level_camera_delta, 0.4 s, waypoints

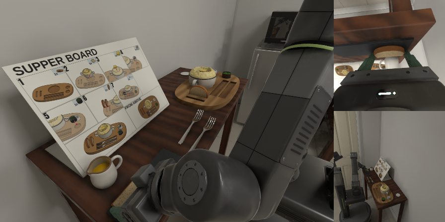R -81 341 203, -59 71 39, -55 0 -83, 85. Base. Camera 365, -1 54 84, 100 2 0

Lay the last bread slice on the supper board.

R505470510504498496494 B500500500
